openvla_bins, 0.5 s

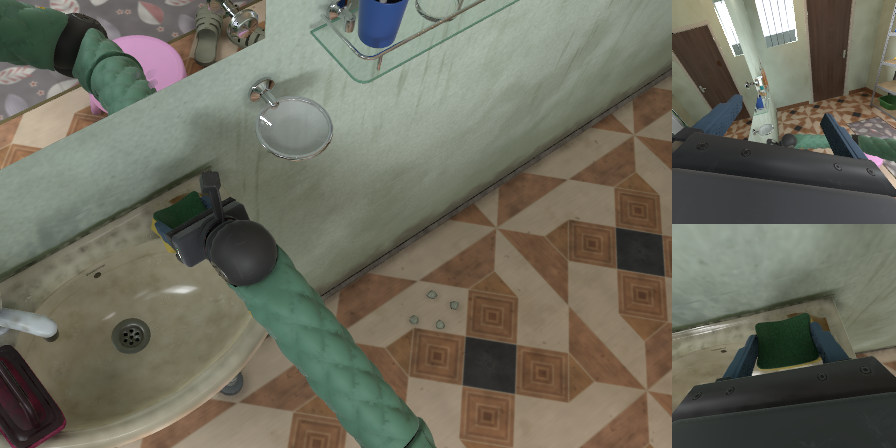R -231 -12 1290, -52 -24 82, 79 -49 36, 71. L -325 13 650, 84 -38 39, 41 91 1, 110. Camera 2083, 9 -49 -87

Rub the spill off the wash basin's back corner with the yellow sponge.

136 132 150 128 128 128 162 128 128 128 128 128 128 255
